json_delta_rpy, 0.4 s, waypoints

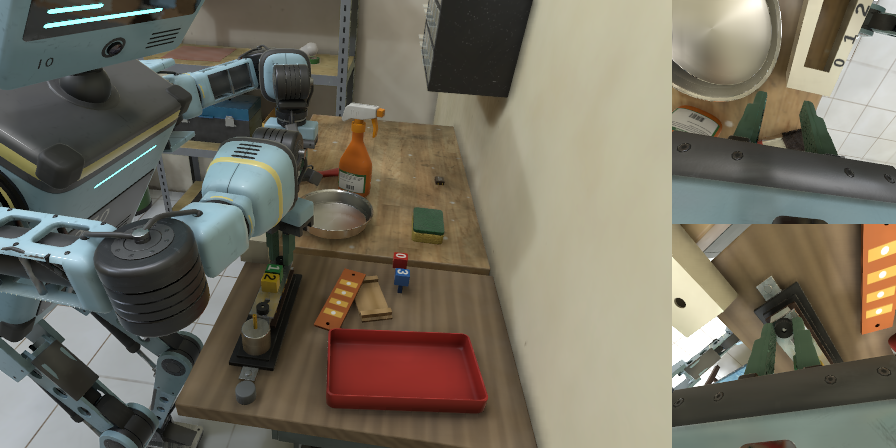R 435 26 67, 0 0 -100, 97 -26 0, 20. L 373 294 100, 0 -1 -100, -100 -9 0, 38. Base. Camera 655 -587 563, -16 82 -55, 97 22 4

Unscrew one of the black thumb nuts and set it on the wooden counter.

{"right": {"position": {"x": -0.2, "y": -0.9, "z": 0.0}, "rotation": {"roll": -0.5, "pitch": 0.1, "yaw": 0.0}, "grip": 0.32}, "left": {"position": {"x": -0.1, "y": -0.1, "z": 0.2}}}
